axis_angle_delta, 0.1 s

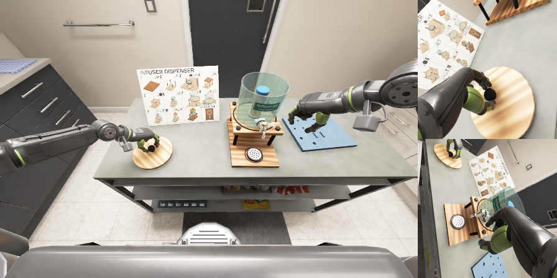R 412 -295 278, 12 -12 -99, 71 71 0, 22, tips 15 22 124, 15 72 126, 7 44 74, -10 40 66, -22 39 60. L 487 279 47, -1 0 -100, -74 68 1, 34, tips 15 -22 124, 24 -71 126, 6 -71 126, -10 -40 66, -22 -39 60. Base. Head 0 52. Camera 98 0 604, 62 0 -78, 0 -100 0

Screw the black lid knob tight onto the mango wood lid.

right position: 0.0 0.0 0.0; gripper: 2.2; thumb: 0.0 0.0 0.0; index: 0.0 0.0 0.0; middle: 0.0 0.0 0.0; ring: 0.0 0.0 0.0; little: 0.0 0.0 0.0
left position: 0.0 -0.1 0.1; rotation: 0.00 0.00 1.00 13.5; gripper: 3.3; thumb: 0.0 -0.1 0.0; index: 0.0 0.1 0.0; ring: 0.0 -0.1 -0.1; little: 0.0 0.0 0.0
head: 0.0 -0.1
